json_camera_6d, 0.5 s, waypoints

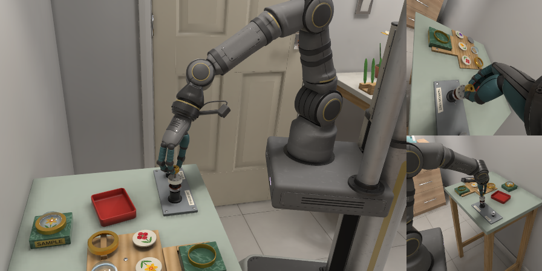R -65 71 850, -4 89 45, -57 35 -74, 16, tips 13 25 104, 18 53 105, 3 53 105. Base. Camera 1368, 4 -89 -45
{"arm": {"position": [-0.065, 0.071, 0.850], "rotation": [0.821, 0.285, -0.495, -0.570, 0.349, -0.744], "gripper": 0.016, "thumb": [0.013, 0.025, 0.104], "index": [0.018, 0.053, 0.105], "middle": [0.003, 0.053, 0.105]}, "base": [0.000, 0.000, 0.000]}

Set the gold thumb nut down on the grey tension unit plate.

{"arm": {"position": [-0.081, 0.042, 0.865], "rotation": [0.595, 0.383, -0.706, -0.802, 0.241, -0.546], "gripper": 0.000, "thumb": [0.014, 0.030, 0.103], "index": [0.017, 0.050, 0.104], "middle": [0.003, 0.053, 0.105]}, "base": [0.000, 0.000, 0.000]}
